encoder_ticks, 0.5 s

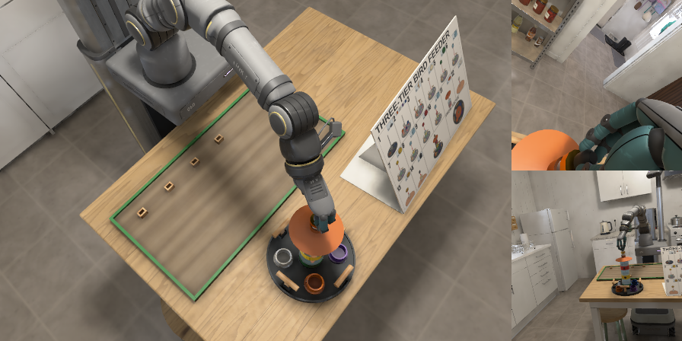R joints 4 43 -13 59 -5 44 22, 660 -139 288, 0 0 -100, 86 -51 0, 9, tips 12 28 104, 21 49 105, 5 50 104. Torso joints 558. Base. Camera 786 -400 1001, -35 32 -88, 76 65 -7
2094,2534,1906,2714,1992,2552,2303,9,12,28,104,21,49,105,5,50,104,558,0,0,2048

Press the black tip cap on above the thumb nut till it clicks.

2095,2543,1905,2711,1991,2550,2304,0,17,58,89,17,34,99,4,36,97,557,0,0,2048
